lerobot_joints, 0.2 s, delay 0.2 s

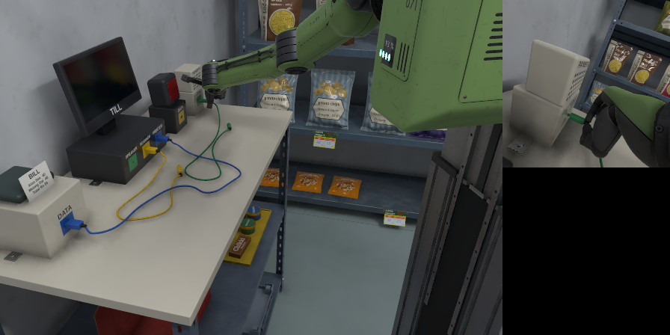R joints 6 57 40 -52 108, 283 -822 29, 11 -38 -92, -41 -86 30, 0, tips 17 39 106, 19 55 107, 7 45 63, -10 43 55. Torso joints 721. Base. Camera 429 510 539, -18 -85 -49, -98 21 0
{"j1.pos": 6.3, "j2.pos": 57.0, "j3.pos": 39.7, "j4.pos": -52.2, "j5.pos": 108.4, "grip.pos": 0, "thumb_x.pos": 16.7, "thumb_y.pos": 38.8, "thumb_z.pos": 106.1, "index_x.pos": 19.0, "index_y.pos": 54.9, "index_z.pos": 107.0, "middle_x.pos": 6.7, "middle_y.pos": 44.9, "middle_z.pos": 62.8, "ring_x.pos": -10.1, "ring_y.pos": 42.9, "ring_z.pos": 55.5, "t1.pos": 721.4, "forward.pos": 0.0, "left.pos": 0.0, "turn_left.pos": 0.0}

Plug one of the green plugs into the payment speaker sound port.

{"j1.pos": 10.4, "j2.pos": 56.5, "j3.pos": 36.5, "j4.pos": -50.7, "j5.pos": 105.9, "grip.pos": 0, "thumb_x.pos": 19.1, "thumb_y.pos": 50.6, "thumb_z.pos": 99.2, "index_x.pos": 21.2, "index_y.pos": 44.0, "index_z.pos": 101.3, "middle_x.pos": 6.7, "middle_y.pos": 44.9, "middle_z.pos": 62.7, "ring_x.pos": -10.1, "ring_y.pos": 42.1, "ring_z.pos": 56.0, "t1.pos": 722.3, "forward.pos": -0.2, "left.pos": 0.0, "turn_left.pos": -0.1}
